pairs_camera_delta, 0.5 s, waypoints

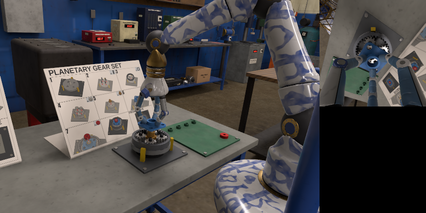R -25 44 857, -8 94 32, -69 -28 67, 32, tips 0 -24 146, 21 12 146, -20 11 146. Base. Camera 444, 7 -94 -33

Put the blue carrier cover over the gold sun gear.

position x=-1 y=+13 z=+7 rotation rx=+0.6 ry=-1.6 rz=+0.0 grip=-15 thumb thumb_x=+0 thumb_y=+15 thumb_z=-7 index index_x=-19 index_y=-12 index_z=-10 middle middle_x=+19 middle_y=-10 middle_z=-10 | base forward=+0 left=+0 turn_left=+0.0
